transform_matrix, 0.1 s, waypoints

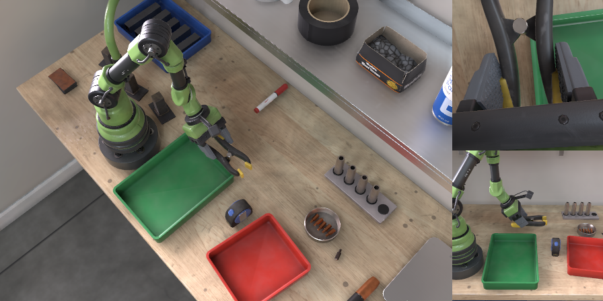R 279 -76 126, 44 -36 -82, -67 -74 -3, 54. Camera 430 -748 1290, -10 49 -87, 100 6 -8
matrix: 0.598 -0.667 0.443 0.279 -0.560 -0.744 -0.364 -0.076 0.573 -0.031 -0.819 0.126; gripper: 0.054

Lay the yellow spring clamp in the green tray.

matrix: 0.259 -0.950 0.173 0.221 -0.780 -0.311 -0.543 -0.100 0.570 0.006 -0.821 0.116; gripper: 0.044
